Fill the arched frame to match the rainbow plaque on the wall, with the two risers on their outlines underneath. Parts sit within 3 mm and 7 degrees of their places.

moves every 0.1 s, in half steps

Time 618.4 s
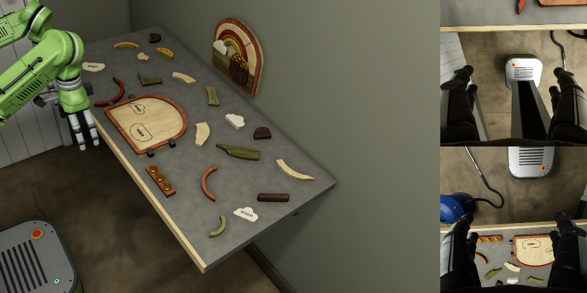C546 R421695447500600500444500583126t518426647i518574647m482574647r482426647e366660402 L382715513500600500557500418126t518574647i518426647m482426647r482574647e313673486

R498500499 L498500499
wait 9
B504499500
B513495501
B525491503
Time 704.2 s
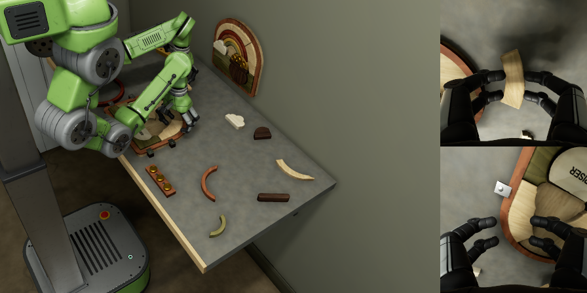C546 R487737500501600500410501544046t518469632i518531632m482531632r482469632e443693440 L484737555501600500573499568025t518522630i518481630m482477630r482524630e414691527

R602498487500462500500r500503499 L490500389499532502500
R621498481501456498500i500495500m500495500r500504500 L492500391497532501500
R628498475501452498500t500505500i500495500r500502500 L491500404497528501500
R628498469501452498500t500504499i500498499m500498499r500503499 L490502420498522499500
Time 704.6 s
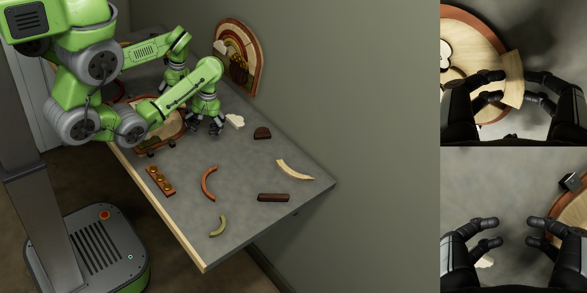C546 R508737497500600500402500519039t518472631i518527631m482526631r482474631e455689448 L482737535500600500586500552025t518522630i518481630m482477630r482524630e408693519

R628498462499452497500t500506498i500496498m500496498r500506497 L493512442498516499500
R623498456499452496500t500502500i500499500m500499500r500501500 L496520465497510501500
R621498451501452496500t500499500i500496499m500496499r500503499 L497514484
R622498448501450498500t500499501i500500501m500501501r500498501
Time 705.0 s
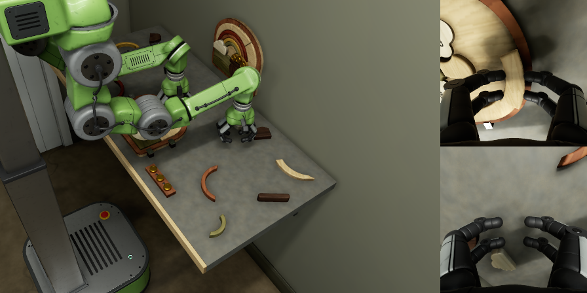C546 R539737488499600501402499478031t518477630i518523630m482523630r482478630e472684452 L481740524500600500590500543025t518522630i518481630m482477630r482524630e406694517

R621498445499450497500
R616498441499452496500r500498501
R614496436501452496500
R610496433501452496500
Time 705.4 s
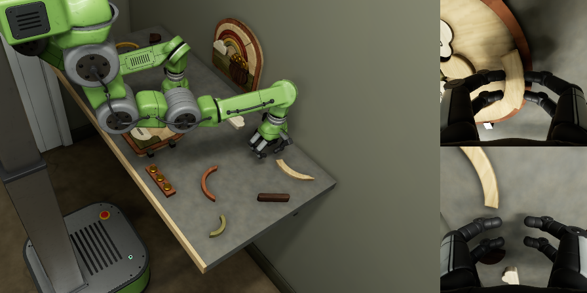C546 R565737475499600501417499445031t518476631i518523630m482524630r482477630e492675451 L481740524500600499590500543025t518522630i518481630m482477630r482524630e406695517

R596502438499458496500
R577510451499466496500
R552516465499476497500 L497500501
R531520479499484497500
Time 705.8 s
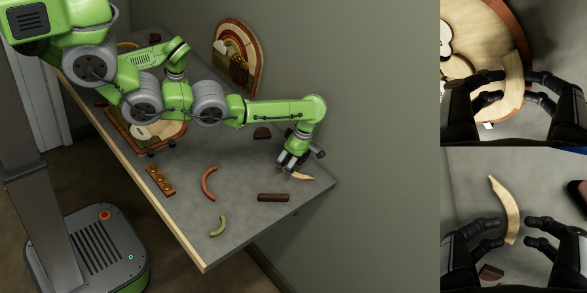C546 R583739463499600501434500425031t518476631i518523630m482524631r482477631e508665448 L481740523500600499590500543025t518522630i518481630m482477630r482524630e406695517

R512514491
hold
hold
R496496501501500498500
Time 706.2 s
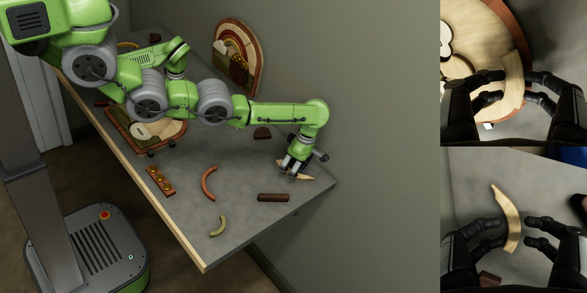C546 R585741462500600500436500423031t518476631i518523630m482524631r482477631e510664448 L481740524500600499590501543025t518522630i518481630m482477630r482524630e406695517

R496498501
R495502502
R494504504 L496500501
R494506504500498500500 L496502501501498498500t500495498m500511495
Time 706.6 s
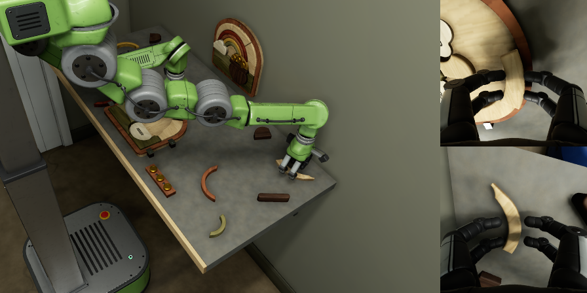C546 R584742462500600501436500423031t518476631i518523630m482524631r482477631e509665448 L481740524500600499590501543025t518522630i518481630m482477630r482524630e406695517

R492508504 L496504501
R492508504 L496504501
R493508502 L498504499t500497499i500506498m500508497r500492497
R495508502 L498504499t500498499m500507497
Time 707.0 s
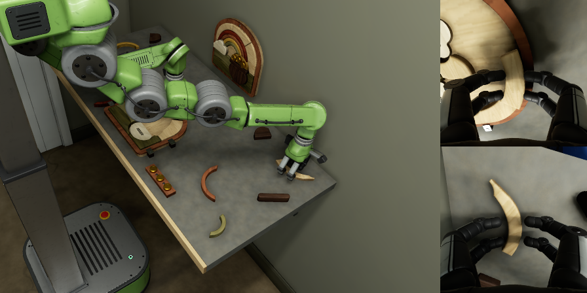C546 R584744463500600501437500422031t518476631i518523630m482524631r482477631e509666448 L481741524500600500590500544025t518522630i518481630m482477630r482524630e405695517

R497508501
R496508501 L497502501
R496508501t500503500i500498500m500498500r500502500 L497504501
Rt500506500i500495500m500495500r500505500 L497506501
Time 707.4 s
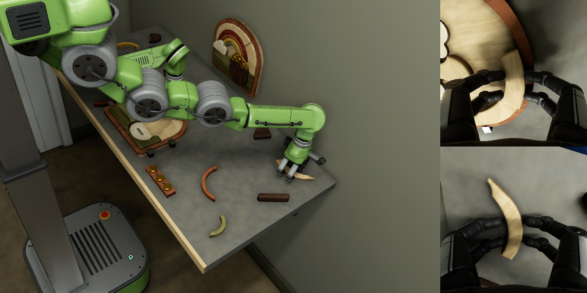C546 R584747463500600500437500422031t518477631i518523630m482524631r482477631e509666449 L481742524500600500590500543025t518522630i518481630m482477630r482524630e405696517

L498506499
Ri500495500m500495500r500505500 L501504498500502500500
Rt500502500i500495500m500495500r500505500 L503502497500506500500
Rt500499499i500497499m500497499r500503499
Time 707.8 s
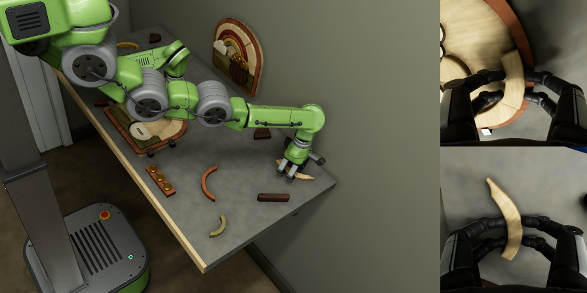C546 R584747463500600501437500422021t518481631i518519631m482519631r482481631e509666449 L482744523500600500591500542025t518522630i518481630m482476630r482524630e406696517

R496498499t500502497i500494496m500493496r500507496 Lt500497499m500508497
Rt500505496i500491494m500490494r500510494 Li500507497m500509496r500491497
Ri500492496
Rt500505498m500491496 Lt500496499
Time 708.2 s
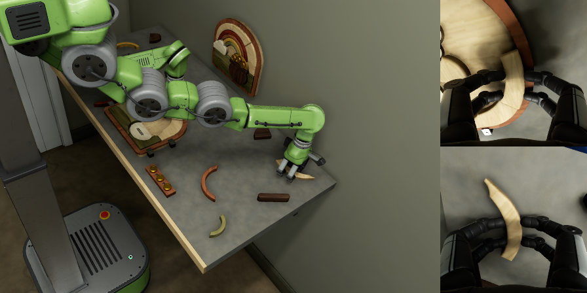C546 R584747463500600501437500422021t518481630i518518629m482518630r482482630e509666448 L482744523500600500591500541025t518522630i518481630m482476630r482524630e406696517

Li500508497m500510496r500490496
Lt500495498i500509496m500511495r500489495
hold
R496496501 Lr500489496
R495496502
R495496502
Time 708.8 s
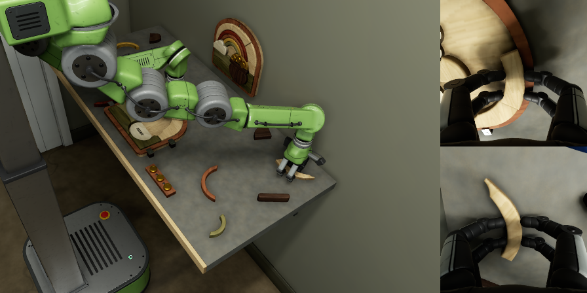C546 R583747463500600501437500422021t518481630i518518630m482518630r482482630e509666449 L482744523500600500591500541025t518522630i518481630m482476630r482524630e406696517

hold
hold
R496488499 Lt500496498i500507497m500509496r500491496
R496480499 Lt500499500i500503499m500504499r500496499
R496476501 Lt500501500i500499500m500499500r500501500
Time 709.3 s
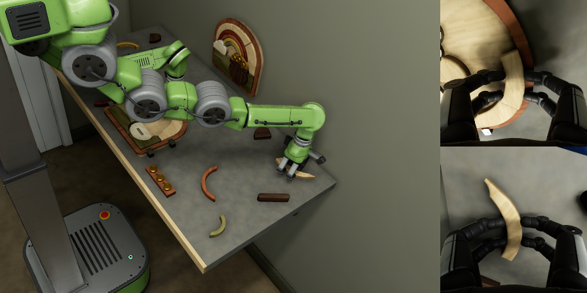C546 R583745463500600501437501422021t518481630i518518630m482518630r482482630e509666448 L482744523500600500591500541025t518522630i518481630m482476630r482524630e406696517

R495474502 Li500499500
R487474506500504500500 Lt500502500i500498500m500498500r500502500
R475478512500512500500 L498496499t500503500i500498500m500498500r500502500
R452474528500526500500 L498490499t500503500i500498500m500497500r500503500
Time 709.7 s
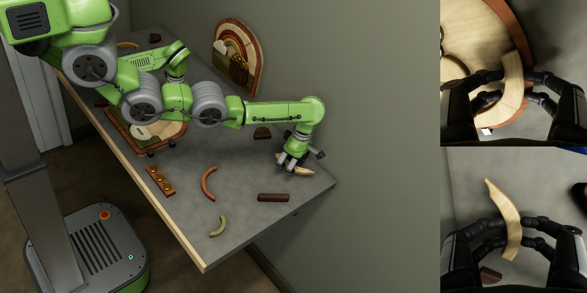C546 R581740465500600501434501425021t518481630i518518630m482518630r482482630e505668449 L482743523500600500591500541030t518524630i518478630m482474630r482526630e406696517

R430472541500540500500 L495484502r500502500
R406480556500554500500 L492480512500502500500i500496500m500499500r500501500
R387492568499566502500 L488478523500506500500t500496500i500503500m500503500r500497500
R379498574499572502500e412538516 L476480545500512500500t500494500i500505500m500509500r500495500e501496504
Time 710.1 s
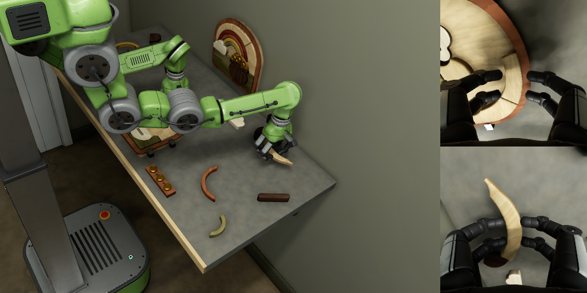C546 R566736474501600501414501449021t518481630i518518630m482518630r482482630e488677451 L482740525500600500592500540034t518526630i518476631m482472630r482527630e406694517

R379500574499572502500 L468482567500518500500i500505500m500505500
R381502573501570503500 L457490591500524500500i500503500m500505500r500495500
R381502573501570503500 L445498608500528500500m500504500r500495500
R379500574501572503500 L439500614502530501500t500499500i500501500r500495500
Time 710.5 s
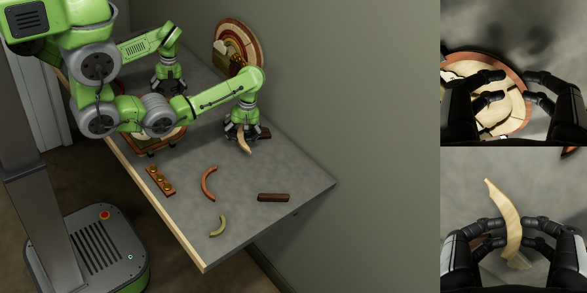C546 R537736492502600500400502506021t518481630i518518630m482518630r482482630e470685453 L472737544500600499597500523023t518520630i518481630m482479630r482521630e401694521

R379500574501572503500 L437500613502532501500t500502500m500501500r500499500
R381500573499572502500 L434500610502532501500t500499499i500505498m500503498r500497498
R381502573499572502500 L432498610502532501500t500499500i500501500m500501500r500499500
R381502573501572503500 L428498608502532501500i500502499m500503499r500497499
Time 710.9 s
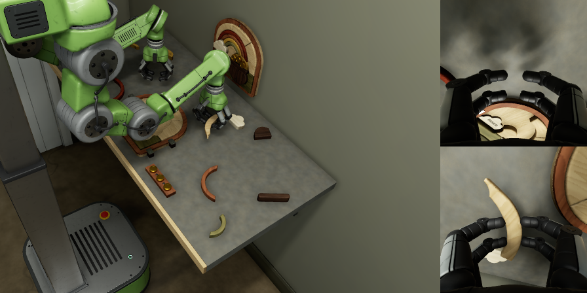C546 R512736508502600499418502557021t518481630i518518630m482518630r482482630e458690454 L458737568500600499600500499020t518520630i518484630m482482629r482518629e397691526

R381500573501570503500 L428498602502530501500t500496499i500505498m500506498r500494498
R379500572501570503500 L433500589502526501500t500499501i500498501m500499501r500500501
R381500573501570503500 L443498571502522501500e493478519
R382502571502572501500 L457498549504516501500t500501501e493478513
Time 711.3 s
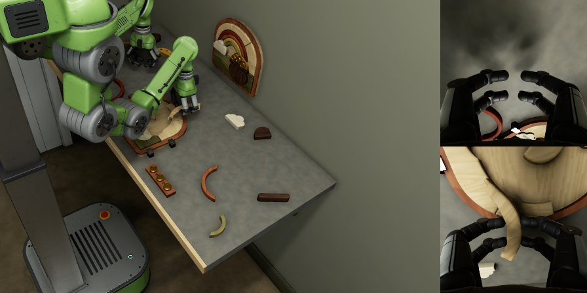C546 R490736521501600499451501587021t518481630i518518630m482518630r482482630e452693458 L446737586500600498598499482016t518517630i518485629m482485629r482515629e395688531

R384500570502570501500 L473498529502510501500
R396502561501562503500 L487500512r500501500
R414500552501552503500
R441512536501536503500 L501498496502500501500
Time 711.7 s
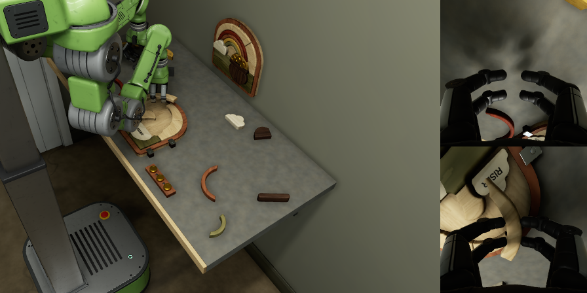C546 R464737537501600499502501600020t518481630i518518630m482518630r482482630e447695466 L441738592500600499597500475020t518518631i518482631m482482630r482518631e394686532

R463520521502522501500
R482514509502510501500
L499498497
hold
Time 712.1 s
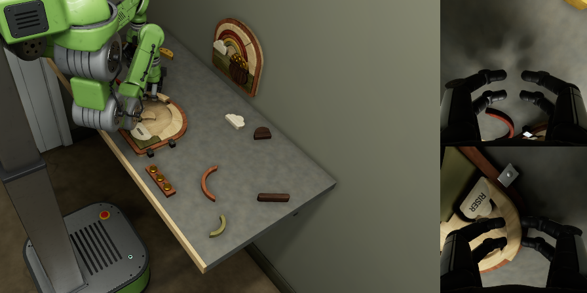C546 R459740540500600499512501599020t518481630i518518630m482518630r482482630e446697467 L441737592500600500597500475020t518518631i518482631m482482630r482518631e394686532

hold
hold
hold
R501500496 L501498496
R502502494
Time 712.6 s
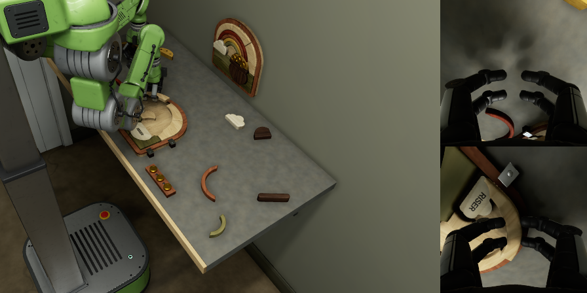C546 R460740540500600499512501599020t518481630i518518630m482518630r482482630e446697467 L441737592500600499597500475020t518518631i518482631m482482630r482518631e394687532

L499498496
hold
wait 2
R501500498
R503502497t500504498r500510494
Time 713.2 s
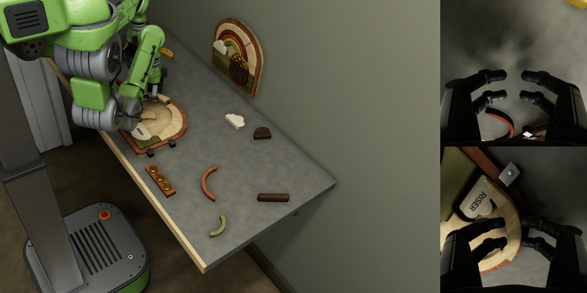C546 R460740540500600499512501599020t518481630i518518630m482518630r482482630e446697467 L441737592500600499597500475020t518518631i518482631m482482630r482518631e394687532

R503502497
R501504496
R499506496
R499506497
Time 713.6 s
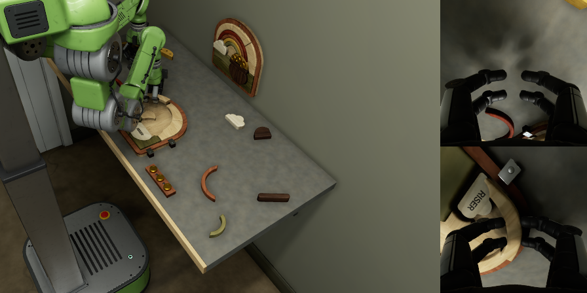C546 R460741540500600499512501599020t518481630i518518630m482518630r482482630e446698467 L441737592500600499597500475020t518518631i518482631m482482630r482518631e394687532

R499504497
R501504498
R501506498
R499504497
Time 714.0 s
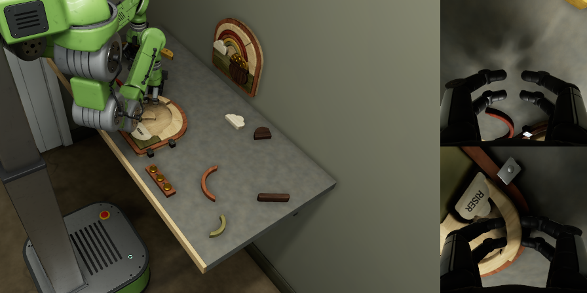C546 R460743540500600499512501599020t518481630i518518630m482518630r482482630e446698467 L441737592500600499597500475020t518518631i518482631m482482630r482518631e394687532

R499502497
R502502501500502500500
R502502501500504500500
L501498498
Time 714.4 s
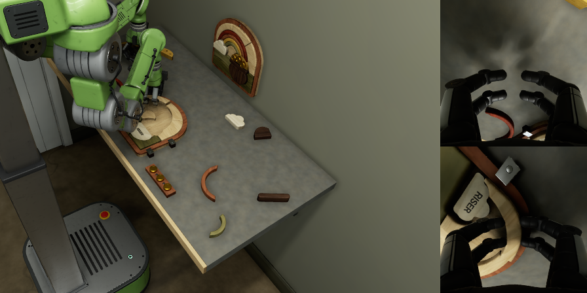C546 R460743540500600499513501599020t518481630i518517630m482518630r482481630e446698467 L441737592500600500597500475020t518518631i518482631m482482630r482518631e394687532

hold
hold
R503500499
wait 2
R503492499502500501500
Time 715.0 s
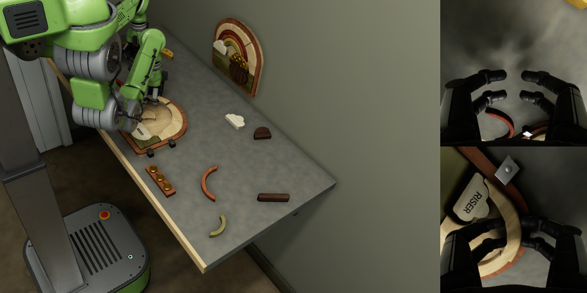C546 R460743540500600499514501599020t518481630i518517630m482518629r482481629e446698467 L441737592500600500597500475020t518518631i518482631m482482630r482518631e394687532

R503484499
R500480500
R499482497
R499488497
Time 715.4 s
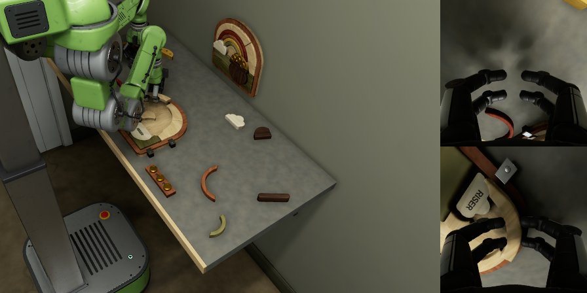C546 R461740540500600500514500599020t518481630i518517630m482518630r482481629e446697467 L441737592500600499597500475020t518518631i518482631m482482630r482518631e394687532

hold
hold
hold
R499500496
R496502494500498500500
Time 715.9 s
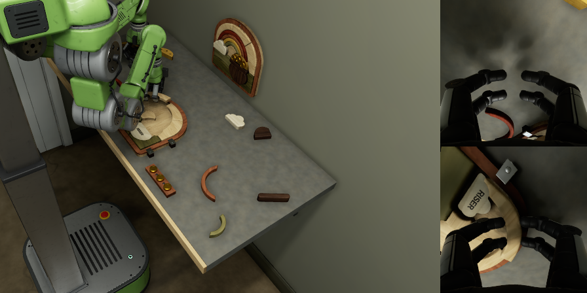C546 R461740540500600500514500599020t518481630i518517630m482518630r482481629e446697467 L441737592500600499597500475020t518518631i518482631m482482630r482518631e394687532

R496502494
R498502495
R499504496
R499508497
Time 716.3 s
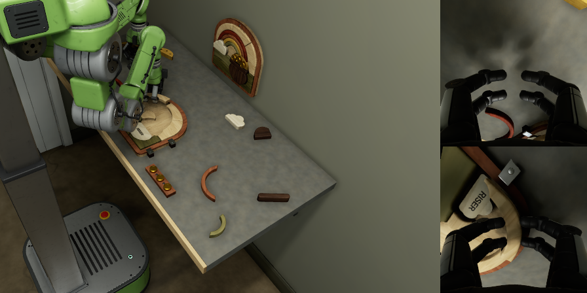C546 R460741540500600500513500599020t518481630i518517630m482518630r482481629e446698466 L441737592500600500597500475020t518518631i518482631m482482630r482518631e394687532

R501508498
R499506497
R499504497503498499500
R499506497
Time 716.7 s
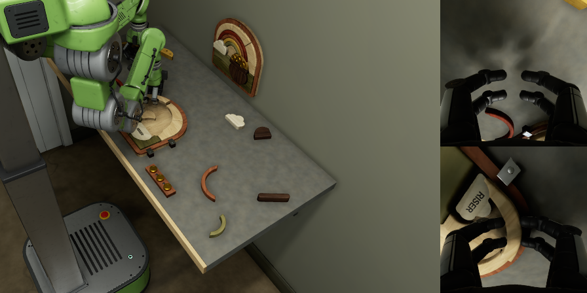C546 R460742540500600500513500599020t518481630i518517630m482518630r482481629e446698466 L441737592500600499597500475020t518518631i518482631m482482630r482518631e394687532

R501506498500502500500
R503502499
R503500499500504500500
R501500498
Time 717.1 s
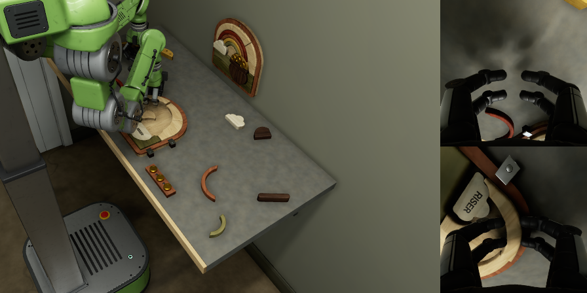C546 R461743540500600500514500599020t518481630i518517630m482518630r482481629e446699466 L441737592500600499597500475020t518518631i518482631m482482630r482518631e394687532

R501500498
hold
hold
R499500497500498500500
R499500496t500504498i500494497m500494497r500508497
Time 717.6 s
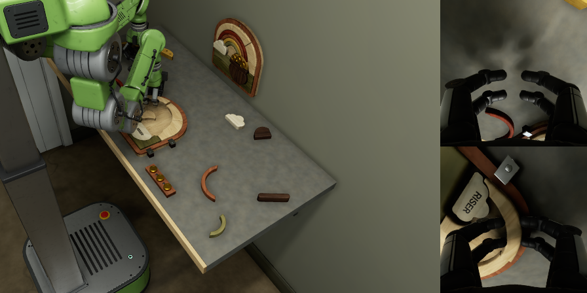C546 R461744540501600500514500599020t518481630i518517630m482518630r482481629e446699466 L441737592500600500597500475020t518518631i518482631m482482630r482518631e394687532

Rt500501499i500498499m500498499r500503499
Rt500499500i500501500m500501500r500499500
Rt500498500
Rt500498500i500502500m500502500r500498500
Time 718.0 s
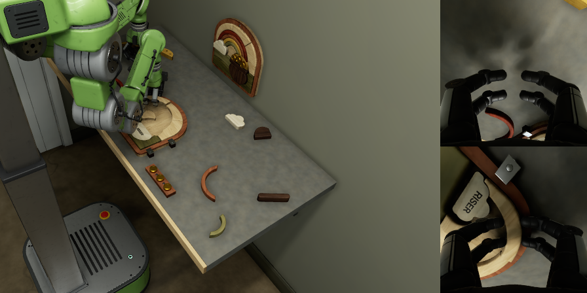C546 R461744540501600500514500599023t518479630i518518630m482519630r482480630e446699466 L441737592500600499597500475020t518518631i518482631m482482630r482518631e394687532

hold
Rr500499500
hold
hold
R499498497
